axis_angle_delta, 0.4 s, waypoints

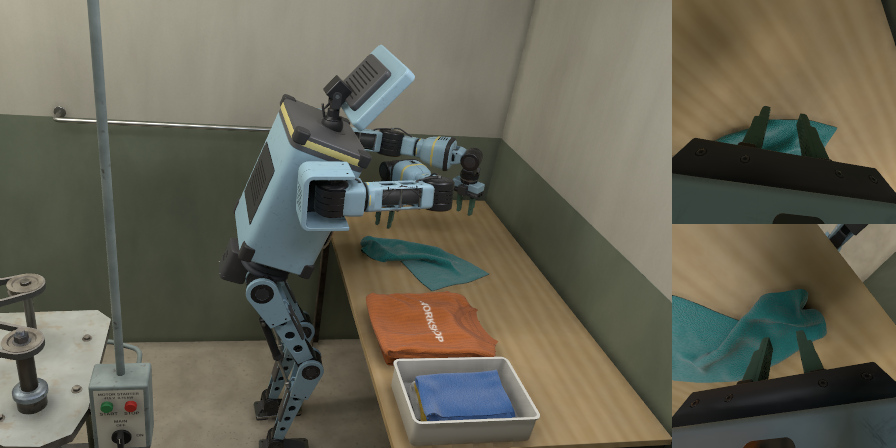R 327 80 932, 0 0 -100, -78 63 0, 35. L 656 128 962, 8 0 -100, 57 -82 5, 39. Base. Camera -342 -1815 1981, 22 85 -47, 98 -19 11

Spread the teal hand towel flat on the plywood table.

right position: 4.9 -3.3 2.5; rotation: -0.01 0.03 -1.00 12.2; gripper: 3.8
left position: 0.0 0.0 0.0
base: 0.0 0.0 0.0
